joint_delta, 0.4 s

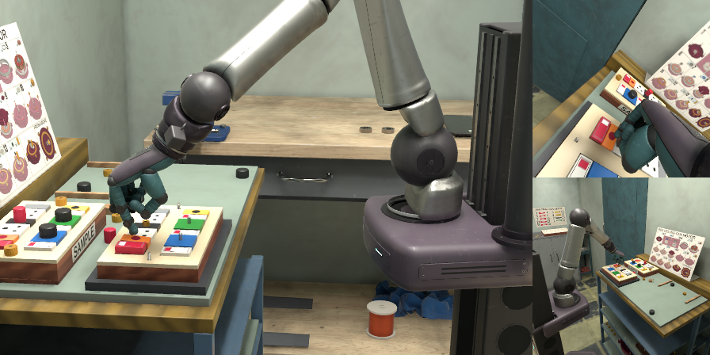R joints 4 21 27 105 -54 34 70, 561 116 85, 0 0 -100, 98 -21 0, 0, tips 21 45 80, 17 48 124, 6 44 74, -10 40 67, -22 39 60. Torso joints 624. Base. Camera 510 1387 547, -12 -95 -29, -99 12 0

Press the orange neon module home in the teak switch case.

R480523473512455474548500t500500500i499502501m500500501r500500500l500500500 B500500500
